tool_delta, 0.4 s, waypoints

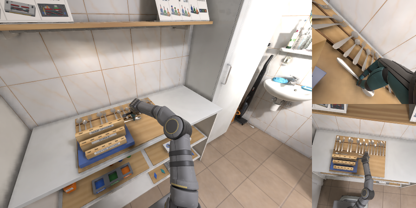R -160 595 663, 0 100 0, -34 0 94, 0, tips 13 31 105, 14 47 106, 5 37 60. Base. Head -30 35. Camera 620, 0 58 82, 100 0 0

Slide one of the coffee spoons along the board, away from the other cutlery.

R441443504501500500500t500502500i501495499m500500500 B500500500
